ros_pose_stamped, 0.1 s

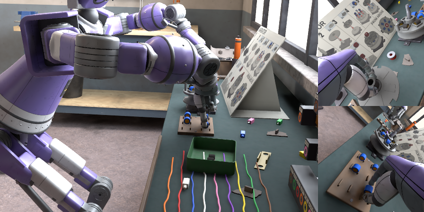R 508 -189 30, 14 -1 -99, 6 100 0, 11, tips 15 29 124, 15 65 125, 6 44 74, -10 40 66. L 474 308 113, 0 0 -100, -87 50 0, 16, tips 14 -30 124, 23 -60 125, 6 -61 125, -10 -43 55. Base. Camera 448 -1292 400, -7 96 -29, 100 7 2
right_pose: {position: {x: 0.5075, y: -0.1886, z: 0.0300}, orientation: {x: 0.032, y: 0.997, z: -0.003, w: 0.072}}
right_gripper: {position: 0.0108}
right_thumb: {thumb_x: 0.0152, thumb_y: 0.0287, thumb_z: 0.1241}
right_index: {index_x: 0.0153, index_y: 0.0653, index_z: 0.1255}
right_middle: {middle_x: 0.0060, middle_y: 0.0436, middle_z: 0.0738}
right_ring: {ring_x: -0.0099, ring_y: 0.0404, ring_z: 0.0656}
left_pose: {position: {x: 0.4737, y: 0.3077, z: 0.1126}, orientation: {x: 0.500, y: -0.866, z: -0.001, w: 0.001}}
left_gripper: {position: 0.0158}
left_thumb: {thumb_x: 0.0136, thumb_y: -0.0296, thumb_z: 0.1239}
left_index: {index_x: 0.0233, index_y: -0.0602, index_z: 0.1254}
left_middle: {middle_x: 0.0058, middle_y: -0.0606, middle_z: 0.1248}
left_ring: {ring_x: -0.0100, ring_y: -0.0432, ring_z: 0.0554}
base: {forward: 0.0000, left: 0.0000, turn_left: 0.000}

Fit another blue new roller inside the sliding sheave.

right_pose: {position: {x: 0.5072, y: -0.1884, z: 0.0305}, orientation: {x: 0.032, y: 0.997, z: -0.004, w: 0.072}}
right_gripper: {position: 0.0083}
right_thumb: {thumb_x: 0.0152, thumb_y: 0.0307, thumb_z: 0.1241}
right_index: {index_x: 0.0153, index_y: 0.0613, index_z: 0.1255}
right_middle: {middle_x: 0.0060, middle_y: 0.0434, middle_z: 0.0739}
right_ring: {ring_x: -0.0099, ring_y: 0.0402, ring_z: 0.0651}
left_pose: {position: {x: 0.4734, y: 0.3074, z: 0.1140}, orientation: {x: 0.500, y: -0.866, z: -0.001, w: 0.000}}
left_gripper: {position: 0.0012}
left_thumb: {thumb_x: 0.0159, thumb_y: -0.0486, thumb_z: 0.1179}
left_index: {index_x: 0.0212, index_y: -0.0516, index_z: 0.1225}
left_middle: {middle_x: 0.0058, middle_y: -0.0500, middle_z: 0.1199}
left_ring: {ring_x: -0.0100, ring_y: -0.0432, ring_z: 0.0553}
base: {forward: 0.0001, left: -0.0002, turn_left: 0.000}
